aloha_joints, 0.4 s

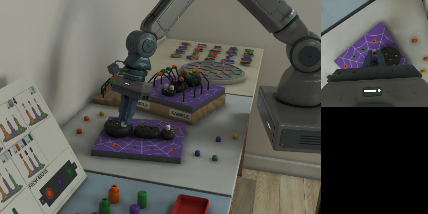R joints 4 44 32 98 -25 32 -17, 605 214 889, 16 21 -96, 81 -58 1, 15. Torso joints 521. Base. Camera 465 1450 1419, 3 -93 -36, -100 -5 5
[0.074, 0.770, 0.551, 1.712, -0.431, 0.550, -0.305, 0.13, 0.521, 0.000, 0.000, 0.000]

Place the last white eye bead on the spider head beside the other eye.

[0.217, 0.588, 0.647, 2.085, -0.426, 0.401, -0.414, 0.00, 0.521, 0.000, 0.000, 0.000]
